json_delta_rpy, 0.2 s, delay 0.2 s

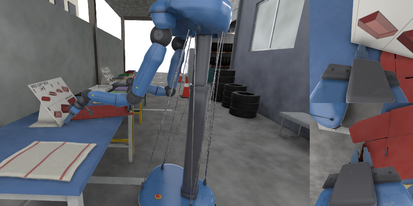R 426 -76 828, 3 2 -100, 75 66 4, 15. L 667 330 827, 55 33 -77, 51 -86 0, 0. Base. Camera -207 1075 1232, 33 -91 -26, -94 -35 3

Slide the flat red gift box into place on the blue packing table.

{"right": {"position": {"x": -0.1, "y": 0.0, "z": -3.5}, "grip": 0.15}}
